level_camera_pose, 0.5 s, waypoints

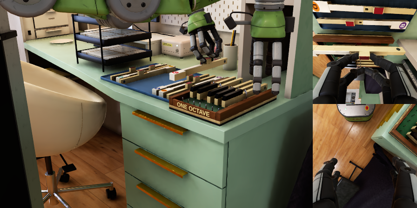R 232 231 765, 0 100 0, 19 0 98, 126, tips 18 -74 147, 18 74 147, -18 74 147, -18 -74 147. L 176 272 1170, 31 89 -33, 73 0 68, 20, tips 19 17 147, 18 -20 147, -18 -6 142, -18 6 142. Base. Camera 407, -1 35 94, 100 3 0
R558558441500600500519500598126t500500500i500500500m500500500r500500500 L544568543531589467573500568020t500500500i500500500m500500500r500500500 B500500500

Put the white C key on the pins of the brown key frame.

L548573536531589467573500568005t500488495i500518493m500504498r500496498
